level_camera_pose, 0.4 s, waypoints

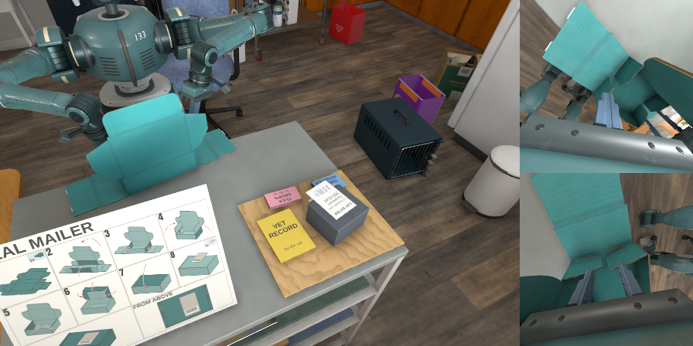R -423 677 701, 6 99 12, -49 -7 87, 43. L -214 632 855, -27 94 -20, -40 -30 -87, 0. Base. Camera 757, 0 72 69, 100 0 0
R394669425506599512451493587043 L446658464473594480460470413000 B500500500

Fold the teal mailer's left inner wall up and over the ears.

R394672425505599514451490587043 L466668481458583464448445435001
